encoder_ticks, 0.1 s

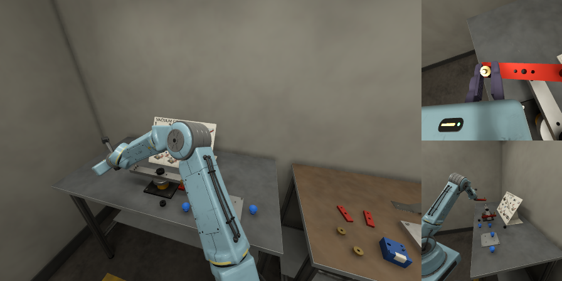R joints 16 42 38 90 49 -8 105, 767 130 208, 81 32 -50, 41 -91 8, 14. Torso joints 500. Base. Camera 11 128 664, 68 -54 -50, -62 -79 0
2235,2522,2479,3072,2611,1953,3244,14,500,0,0,2048

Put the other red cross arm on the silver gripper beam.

2223,2488,2379,3030,2521,2192,3190,0,500,0,0,2048
